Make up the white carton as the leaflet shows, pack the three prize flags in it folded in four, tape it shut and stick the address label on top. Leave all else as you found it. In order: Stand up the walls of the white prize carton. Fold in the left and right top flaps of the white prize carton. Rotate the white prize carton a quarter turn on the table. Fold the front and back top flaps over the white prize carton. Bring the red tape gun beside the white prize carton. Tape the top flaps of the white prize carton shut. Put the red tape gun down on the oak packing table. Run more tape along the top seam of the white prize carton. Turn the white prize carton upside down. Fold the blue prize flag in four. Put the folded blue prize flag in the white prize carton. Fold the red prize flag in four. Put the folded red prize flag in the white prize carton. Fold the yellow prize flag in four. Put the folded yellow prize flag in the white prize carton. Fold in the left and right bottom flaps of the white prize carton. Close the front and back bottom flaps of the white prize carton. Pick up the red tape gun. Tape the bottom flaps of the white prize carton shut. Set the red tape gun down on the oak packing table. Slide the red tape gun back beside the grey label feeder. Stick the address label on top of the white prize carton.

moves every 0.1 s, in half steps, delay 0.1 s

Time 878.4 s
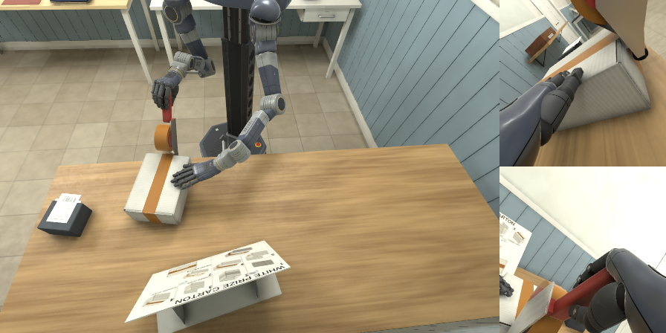C557 R421669425482564426484423438017t514524624i522554625m504558625r487553622l473555610e442706539 L451722373469595489590533527030t555396574i527355596m504346601r482354597l460376584e529686449

R500500553484500499500e386524562 Li500502502
R495494556486498501500e328520548 Lr500504504
R492488549486498501500t506538484i499476487m500497499e307498521 Lr500501501
R488496544487500500500t500537485i499475487m500500501e324474516 L504516505r500501501
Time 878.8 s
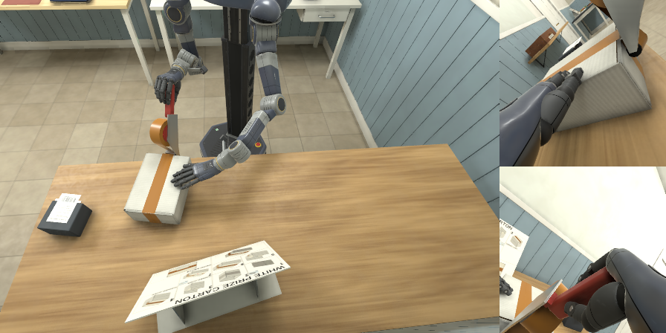C557 R421670434482560422484420442015t524525624i520557625m504554623r487553622l473555610e421709548 L451722373469594489590533527029t555396574i527356596m504347602r482356598l460376584e529686449

R472500539486504501500e347458521 L506492505i500501502
R450502533484508502500t497537485i499474486 L508466507m501519517
R439502529484508505500 L510448510i499500500r500500499
R439502526484508505500 L511440517i500500499m501510507r500499499
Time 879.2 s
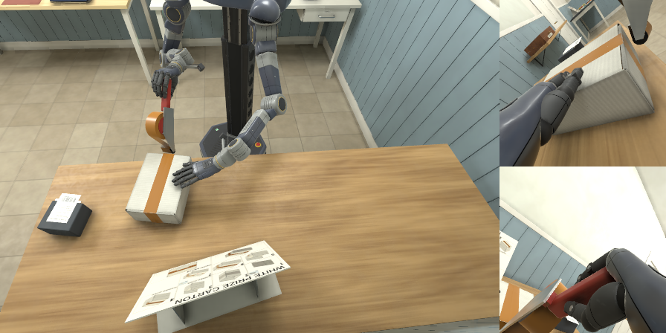C557 R415670441480553418482415450016t522525624i521557625m504556624r487553622l473555610e388702554 L452718373471595491591530528025t555396574i527357598m504356611r482356599l460376584e530685448

R440504523484506502500i499475487m500497499 L510440530m500494495
R437506520484508502500e456454544 L512446539500502497500m500485487e528492504
R438508515485508504500e451452528 L514454545500502497500m499485487
R440512503485506507500t502536486m500496498e462462516 L515458549m500490491
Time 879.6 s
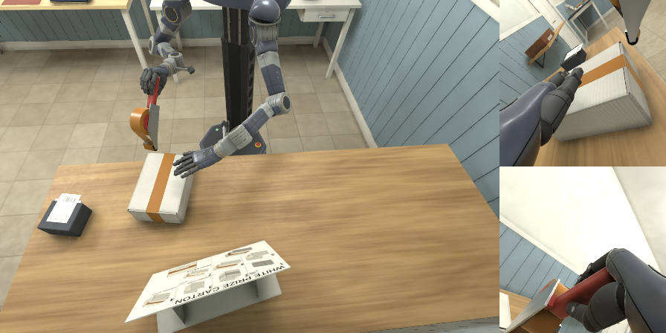C557 R400671446474544414482410460016t518526624i521557625m504557625r487553622l473555610e376692565 L454706379474596492592528527024t555396574i527357597m505357612r482355598l460376584e535683449

R447518483484504515500e480482500 L513460550503502498500m500495495
R457524467487502523500 L515458549
R466528458488500524500t506537485m501493497 L515458549502502499500
R466528455488498524500e495508466 L516460551m500501500
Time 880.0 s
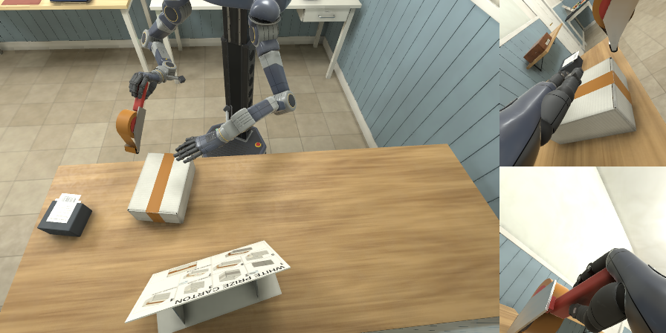C557 R388675443468533411491406469017t514526624i522556625m504559626r487553622l473555610e370686566 L457697390475597493593526527028t555396574i527357597m505348604r482355598l460376584e541684452

R464528457488498524500e492506463 L516458551500502497500m500501500
R467528460488500524500 L514458552m500497496
R478528464491498527500 L513458550502502499500m500495494
R490526470495498529500 L515460549502502499500
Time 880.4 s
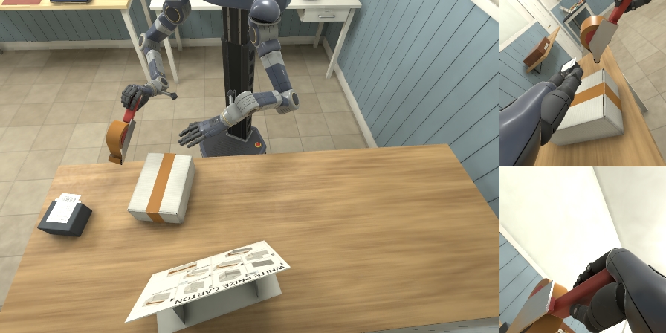C557 R380682432464520409508404475017t514526624i522556625m504560626r487553622l473555610e367687558 L460688400476597493593525526026t555396574i527357597m505352609r482355598l460376584e544685454

R501524479497498530500 L516458551
R509522486500496530500t509537485m500491496 L516458551502502499500
R510522487501496532500 L514458552m500501500
R509524486500496533500 L514462545500502497500m500497496e515484493
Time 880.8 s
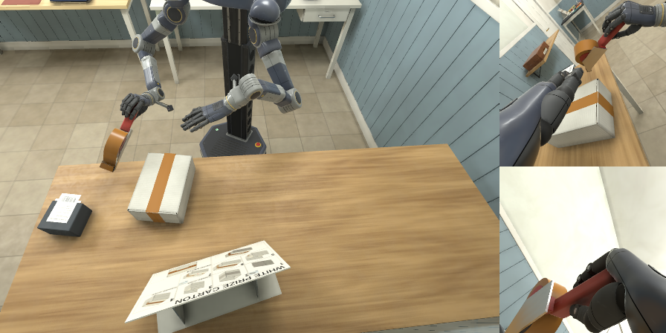C557 R379688426463512408530408476017t514526624i522556625m504560626r487553622l473555610e363684550 L464679411477597494594524525027t555396574i527357597m505350606r482355598l460376584e547684455

R507526487500496533500 L508478527
R505528486501496532500 L503494510502500499500
R505530486501496532500 L501500502
R503528488501496532500
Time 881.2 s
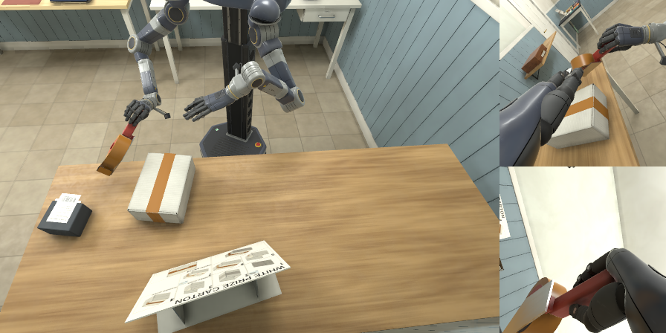C557 R381694422464506407552419475017t515526624i522556625m504560626r487553622l473555610e360681544 L465674417478597494594522525027t555396574i527357597m505350607r482355598l460376584e549682455

R502530489501496532500
R499530488501496532500
R499532488501496532500t508537485r501496498
R496532488501496532500
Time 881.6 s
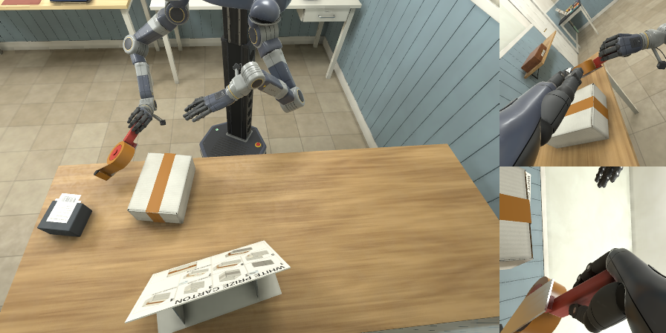C557 R381703419467500406573437474017t515526624i522556625m504560626r487553622l473555610e358677537 L465674417478597494594522525027t555396574i527357597m505350606r482355598l460376584e549682455

R494532489500496530500
R492532489499496531500
R490534490501496532500r500501501
R490534490501496532500e503496475
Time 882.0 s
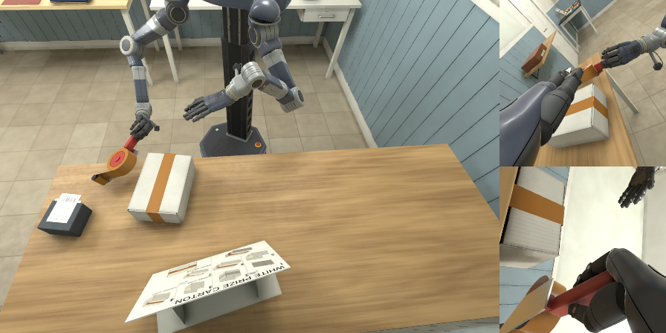C557 R379710416470495405585454476017t517526624i522556625m504559626r488550620l473555610e358676532 L465674417479597494594522525027t555396574i527357597m505350606r482355598l460376584e549682455

R484534489503496530500r500499500e505498474
R484536489503496530500
R482536489503496530500
R483532491503498528500r500501500
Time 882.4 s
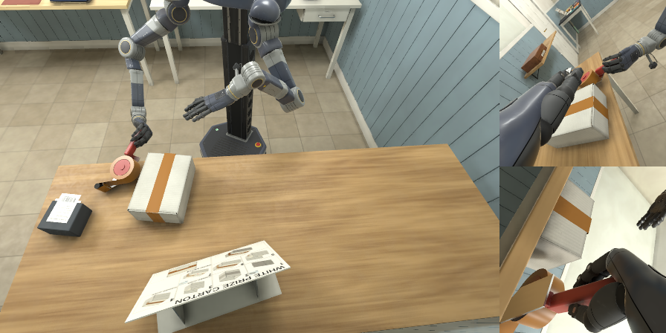C557 R377718413475490404595476478017t516526624i522555625m504559625r488549620l473555610e359675526 L466674417478597494594522525027t555396574i527357597m505350606r482355598l460376584e549682455

R489516496502500516500
hold
Rm500492496r500499500
hold
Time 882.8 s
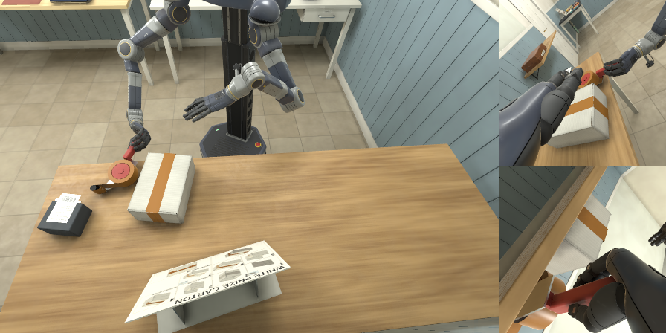C557 R374722412478489403597490479017t516525624i522555625m504559625r488550620l473555610e359674522 L465674417478597494594522525027t555396574i527357597m505350606r482355598l460376584e549682455

hold
R501498502500500497500r500501500
R502498503
R502498506 L500496503
Rr500499500
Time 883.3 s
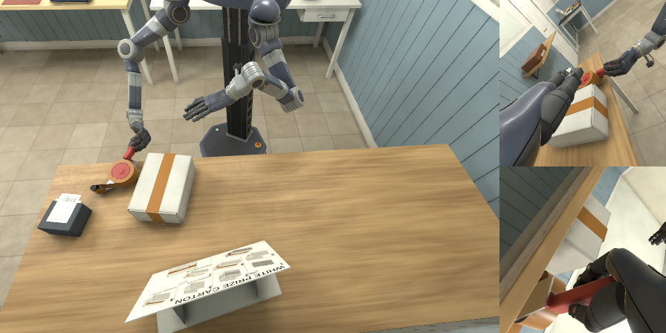C557 R374722412478490403597489479017t515526624i522555625m504559625r488550620l473555610e359674523 L465674417478597494594522525027t555396574i527357597m505350606r482355598l460376584e549682455

R502498503500500500500
hold
Rr500501500
R498502501
R496508501
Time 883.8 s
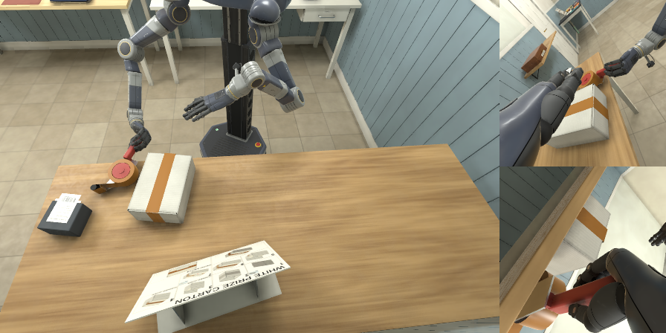C557 R374722412478490403597489479017t515526624i522555625m504559625r488550620l473555610e359674523 L465674417478597494594522525027t555396574i527357597m505350606r482355598l460376584e549682454

R494512502r500499500
R494514502
R493514500
R493514500r500501500
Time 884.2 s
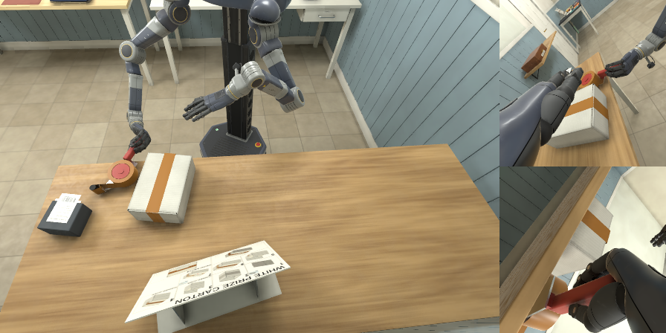C557 R373726412478490403597489479017t515526624i522555625m504559625r488549620l473555610e361676521 L465674417478597494594522525027t555396574i527357597m505350606r482355598l460376584e549682454

R494514502
R494514502i497478488m500493497
R496510501t503518495i498489495m500497499
Rt499500500i499500500m500501500r500499500
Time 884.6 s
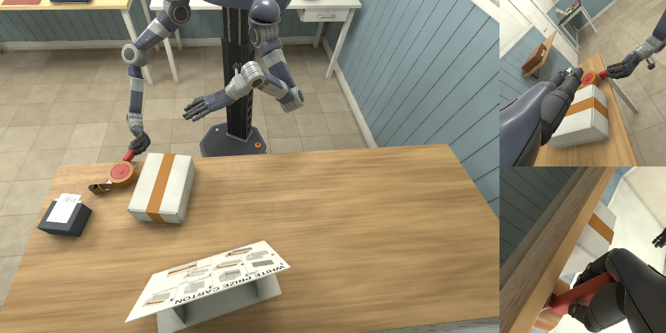C557 R371729412478490403597489479017t516526624i522556625m504559624r488550620l473555610e363678519 L465674417478597494594522525027t555396574i527357597m505350606r482355598l460376584e549682454

Rt499498500i500501500m500502500r500501500l500502500
Rt500497500i501502500m500503500r500503500l500504500
Rt500497499i501503499m500504500r500504500l500505500
Rt500495499i500512500m500509500r500511500l499512500
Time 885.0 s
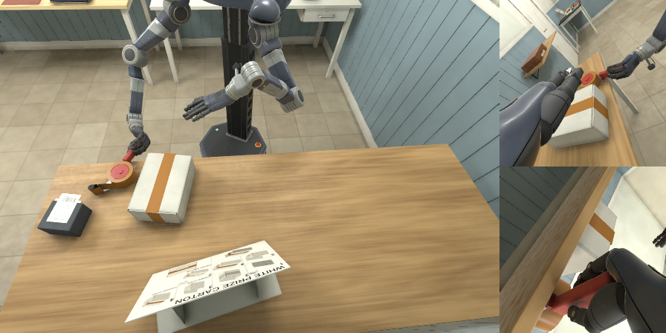C557 R371730412478490403597489479023t515522624i522558625m504562625r488552620l473558610e364678519 L465674417478597494594522525027t555396574i527357597m505350606r482355598l460376584e549682454

Rt500491500i499519501m500515501r500523501l500517500
Rt500494501l500514500
Rt500498500r500514501l501512499
Rt500501500r500506500
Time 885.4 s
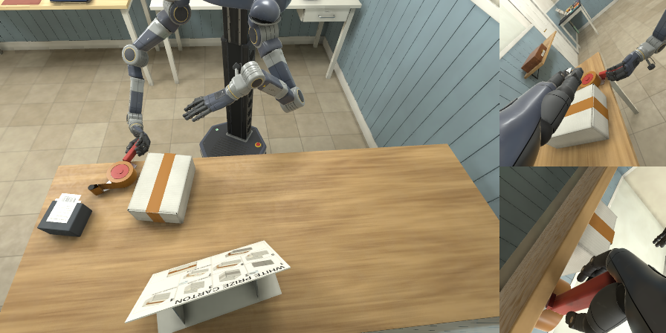C557 R371730412478490403597489479047t515514624i521576626m504576626r488574621l473575610e364678519 L465674417478597494594522525027t555396574i527357597m505350606r482355598l460376584e549682454

Rl500504500
hold
hold
R501496504r500501500
R507480520t500493500i500508500m500508500r500508500l500505500
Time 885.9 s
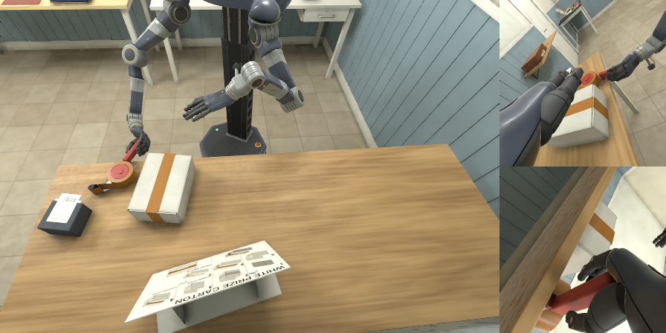C557 R371729412478490403597489479047t515516624i521577626m504577626r488578621l473581609e363678519 L465674417478597494594522525027t555396574i527357597m505350606r482355598l460376584e549682454

R511458534
R507438530t500494500
R503428518l500503500
R500424510
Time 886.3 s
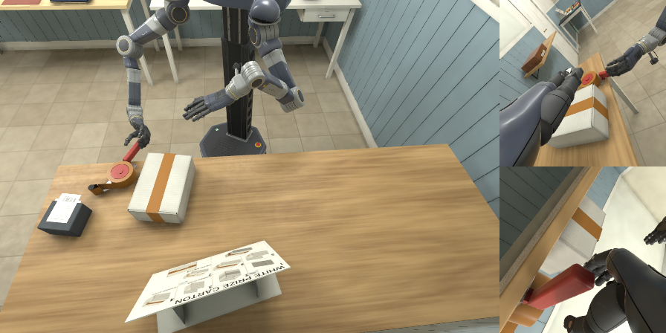C557 R373719417478490403597489479061t515509624i521585626m504585626r488585621l473586609e357673527 L465673417478597494594522525027t555396574i527357597m505350606r482355598l460376584e549682454

R498422507e473458531 L503500500
R494422509e476458531
R493424510e478454527
R492424509e481454525
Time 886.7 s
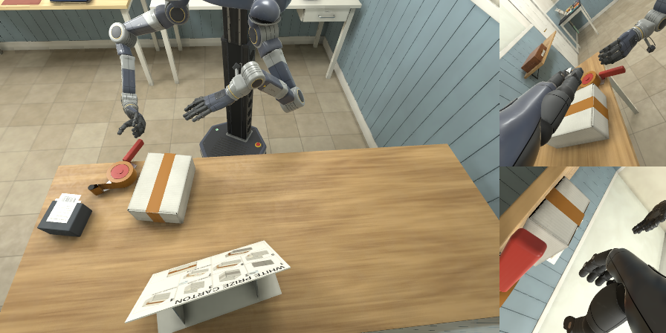C557 R372702419478490403597489479062t515508624i521585626m504585626r488586621l473588609e350663535 L465674417478597494594522525027t555396574i527357597m505350606r482355598l460376584e549682455

R492422509
R492422509
R492428509
R496456505
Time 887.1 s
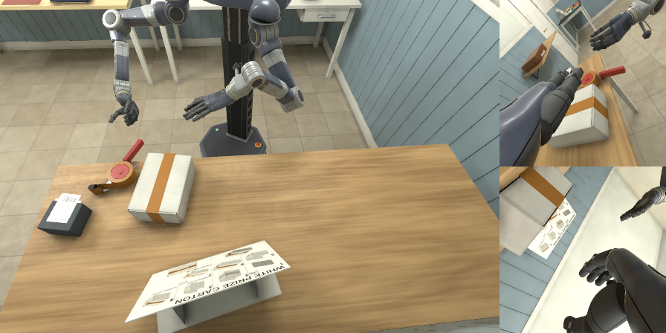C557 R370686421478490403597489479062t515508624i521585626m504585626r488586621l473588609e346652541 L465674417478597494594522525027t555396574i527357597m505350606r482355598l460376584e549682455

R500486503
hold
hold
hold
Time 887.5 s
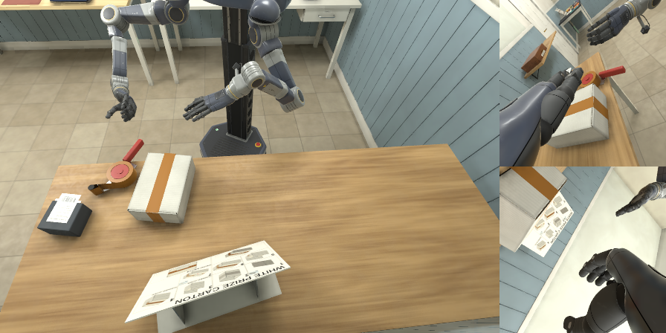C557 R369682421478490403597489479062t515508624i521585626m504585626r488586621l473588609e345648542 L465674417478597494594522525027t555396574i527357597m505350606r482355598l460376584e549682455

hold
R501498502
R496494498499504498500
R486488495499508496500
R476482491498514491500
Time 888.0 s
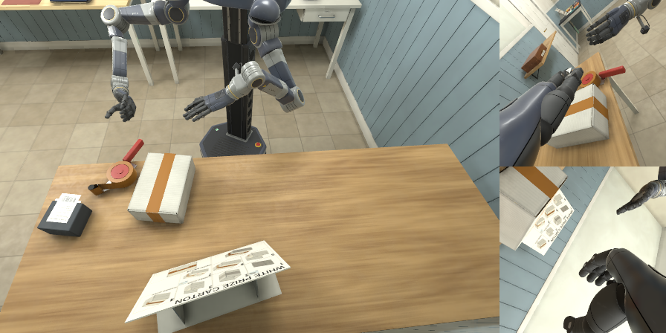C557 R368682421476490404597488477062t515508624i521585626m504585626r488586621l473588609e345648542 L465674417478597494594522525027t555396574i527357597m505350606r482355598l460376584e549682455

R463476488496520488500e501508502
R455474487498524484500e501506502
R446470486497526480500e502510503
R439472489499530476500e505520506
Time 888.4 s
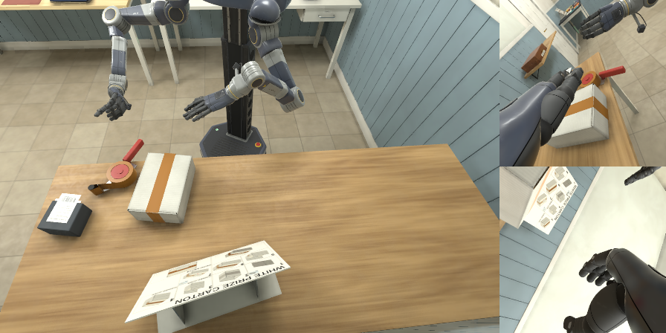C557 R358676418460492409590477463062t515508624i521585626m504585626r488586621l473588609e346650543 L465674417478597494594522525027t555396574i527357597m505350606r482355598l460376584e549682455

R434476493499532473500e504520509
R433478498500530467500e504518509
R433482501502528463500e506520511
R438488505504526462500e507524510
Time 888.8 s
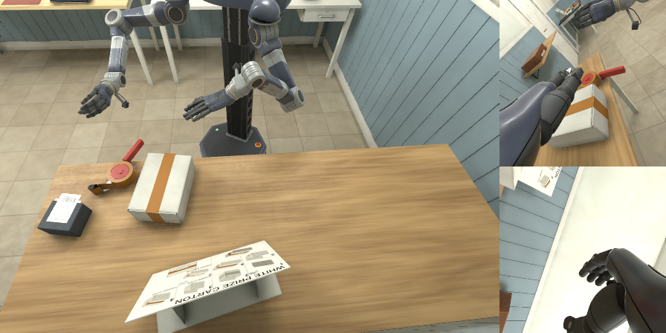C557 R342672416439504421571458444062t515508624i521585626m504585626r488586621l473588609e347653545 L465674417478597494594522525027t555396574i527357597m505350606r482355598l460376584e549682455

R446494508504524459500e507524510
R457494510503518455500e509524508
R467494510502512456500e509524508
R477494510500508457500e509522508
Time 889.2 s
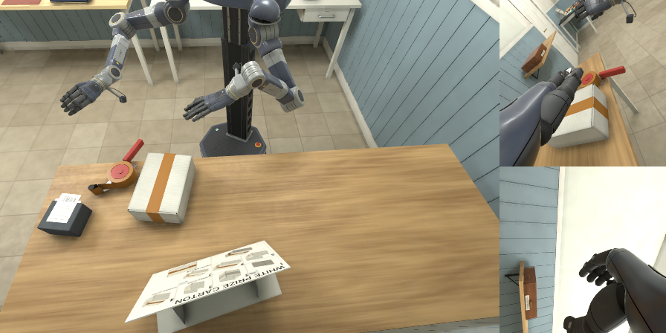C557 R331671418433528431545441433062t515508624i521585626m504585626r488586621l473588609e348658548 L465674417478597494594522525027t555396574i527357597m505350606r482355598l460376584e549682455

R486490508497504457500e508520507
R495484506496498458500e508520507
R502480506494496462500e509522506
R505474506491494464500e509518506
